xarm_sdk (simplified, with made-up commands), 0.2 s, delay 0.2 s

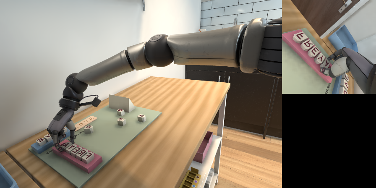R 574 -387 39, 0 0 -100, 69 72 0, 15, tips 13 21 104, 13 58 105, 6 38 53, -8 36 46. Base. Camera 381 78 354, -13 -92 -36, -98 18 -10
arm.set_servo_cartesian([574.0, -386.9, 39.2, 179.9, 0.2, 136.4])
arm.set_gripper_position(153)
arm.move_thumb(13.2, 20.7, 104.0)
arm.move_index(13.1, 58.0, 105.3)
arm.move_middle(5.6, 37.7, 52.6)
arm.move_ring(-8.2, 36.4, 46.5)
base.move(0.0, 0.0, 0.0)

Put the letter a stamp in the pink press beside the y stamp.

arm.set_servo_cartesian([573.6, -387.1, 44.7, 179.9, 0.2, 136.4])
arm.set_gripper_position(185)
arm.move_thumb(13.1, 17.8, 104.1)
arm.move_index(13.1, 60.5, 105.5)
arm.move_middle(5.6, 37.7, 52.5)
arm.move_ring(-8.2, 36.4, 46.4)
